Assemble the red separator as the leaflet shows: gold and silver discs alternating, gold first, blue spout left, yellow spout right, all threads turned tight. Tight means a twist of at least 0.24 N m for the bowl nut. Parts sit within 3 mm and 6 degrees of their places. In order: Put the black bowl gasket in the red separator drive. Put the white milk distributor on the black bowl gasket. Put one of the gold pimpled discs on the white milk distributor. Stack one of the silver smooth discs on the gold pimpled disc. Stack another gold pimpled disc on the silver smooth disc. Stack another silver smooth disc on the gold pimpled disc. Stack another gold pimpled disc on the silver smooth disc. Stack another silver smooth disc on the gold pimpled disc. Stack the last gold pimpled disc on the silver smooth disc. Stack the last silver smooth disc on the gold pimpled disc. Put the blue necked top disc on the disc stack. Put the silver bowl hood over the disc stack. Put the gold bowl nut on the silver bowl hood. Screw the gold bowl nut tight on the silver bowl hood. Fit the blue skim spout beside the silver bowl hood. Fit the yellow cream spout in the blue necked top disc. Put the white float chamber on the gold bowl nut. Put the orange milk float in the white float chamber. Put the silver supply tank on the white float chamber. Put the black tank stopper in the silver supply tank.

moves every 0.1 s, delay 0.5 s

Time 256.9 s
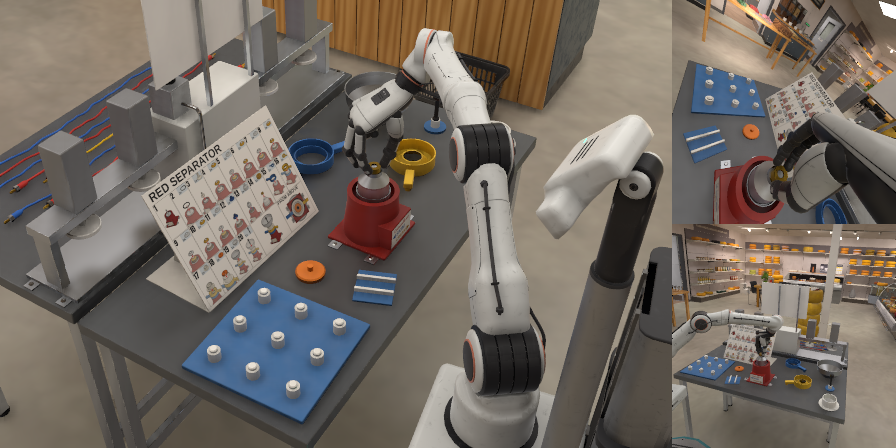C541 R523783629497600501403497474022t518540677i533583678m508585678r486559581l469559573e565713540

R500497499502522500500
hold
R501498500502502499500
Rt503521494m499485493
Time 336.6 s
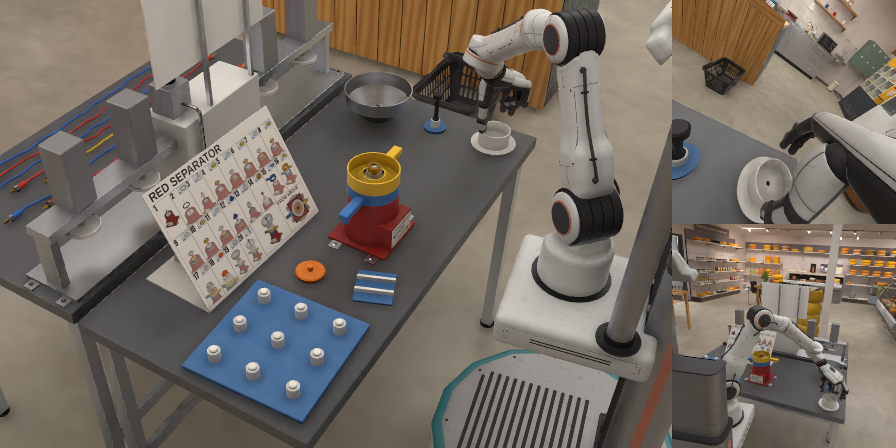C541 R610814724500600500566500575097t521507677i534626678m509626678r486557594l469555585e617695613

R500499499
hold
Rt500503500i500498500m500497500
Rt500505500i500496500m500495500
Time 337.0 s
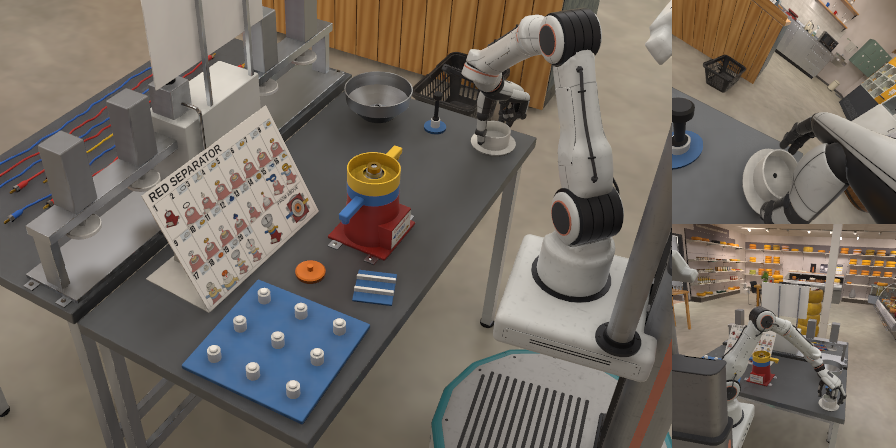C541 R609823722500600500566500575097t521507677i534626678m509626678r486557594l469555585e615697616

Rt500505500i500496500m500495500
Rt500505500i500496500m500495500
Rt500504500i500496500m500495500
Rt500504500i500496500m500495500
Rt500504500i500495500m500495500
Rt500499500i500495500m501500500
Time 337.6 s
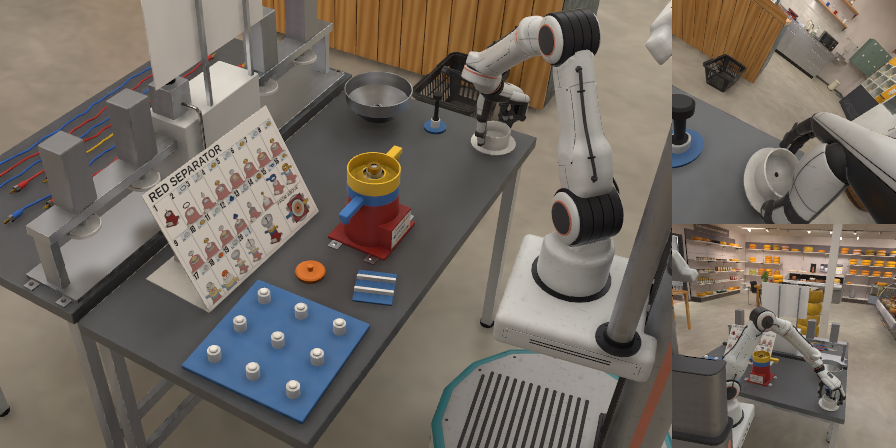C541 R609823722500600500566500575093t521509677i534624678m509623678r486557594l469555585e615697616

Rt500499500i500495500m500501500
Rt500502500i500499500m500499500
Rt500509500i500499500m500496499r500500498l501500498
Rt501514500i499497500m500493499r500500496l501501496
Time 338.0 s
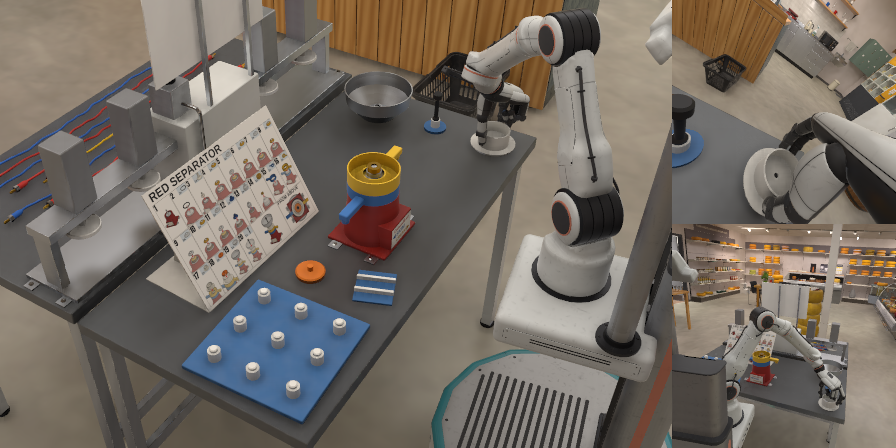C541 R609823722500600500566500575083t521514677i534619678m509618678r486557594l469555585e615697616

Rt501514500i499495500r500500496
Rt501513499i499493499m500493499r500500496l501501496
Rm500492499r500500496l501501496
Rr500501496
Rr500501496l500501497
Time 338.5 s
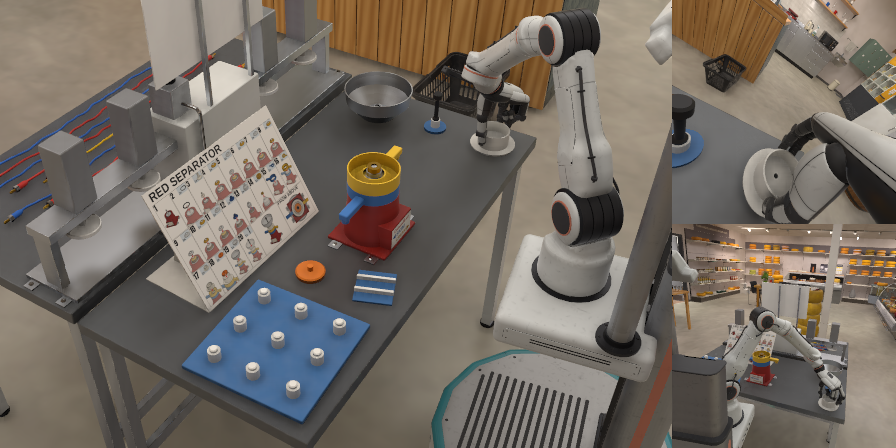C541 R609823722500600500566500575081t521514677i534616678m509617678r486557594l469555585e615697616

R499497498m500493499r500501496l500501497
R495486493501498500500
R489473487501496500500i500495500r500501496l500501497
R481464479500495500500
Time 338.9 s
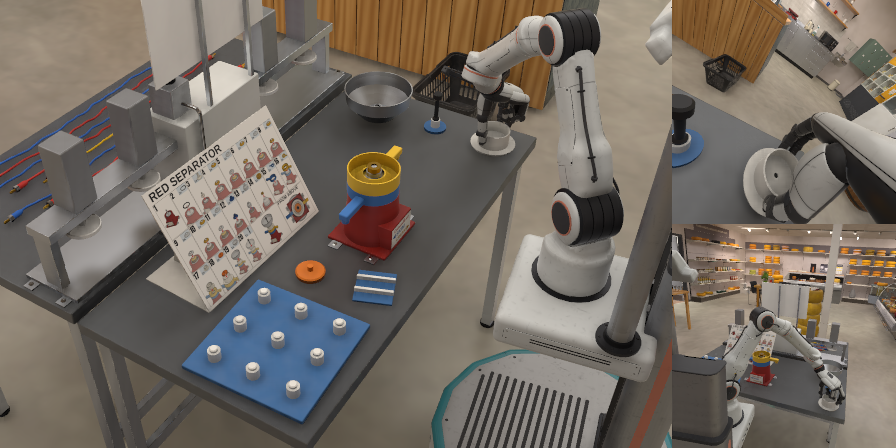C541 R609823722500600499566500575079t522516677i533615678m509617678r486557588l470557579e615697616

R475463473499493500500
R472465470499491500500t500513499i499494500r499502498l500501498
R471467468499491500500
R469469466499491501500
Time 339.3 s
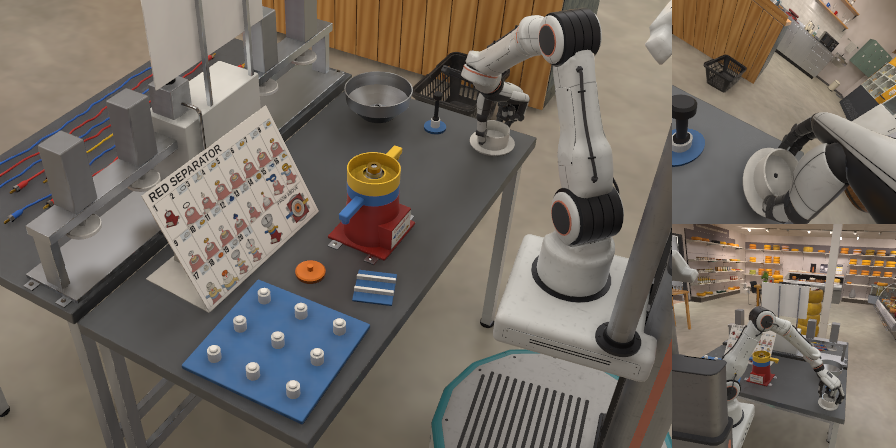C541 R609821721500600500565500576079t522515677i533615678m509616678r486558583l469558575e616696614

R468470465499491501500
R468472466499490500500
R468473466498490500500
R468474465498490501500
